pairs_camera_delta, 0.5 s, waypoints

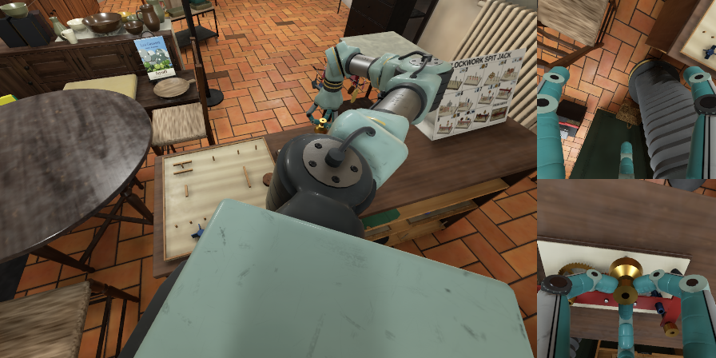R 206 -209 829, 0 60 80, 100 4 -2, 20, tips 0 -19 131, 16 8 131, -16 8 132. L -458 151 237, 0 60 80, 32 -76 57, 142, tips 0 82 147, 71 -41 147, -71 -41 147. Base. Head -71 53. Camera 656, 0 -60 -80

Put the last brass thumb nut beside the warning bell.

R: position x=-2 y=+2 z=+1 rotation rx=-0.1 ry=+43.4 rz=+57.9 grip=-15 thumb thumb_x=+0 thumb_y=+6 thumb_z=-3 index index_x=-9 index_y=-5 index_z=-5 middle middle_x=+8 middle_y=-5 middle_z=-5 | L: position x=+0 y=+0 z=+0 rotation rx=+0.0 ry=+0.0 rz=-0.1 | base forward=+0 left=+0 turn_left=+0.0
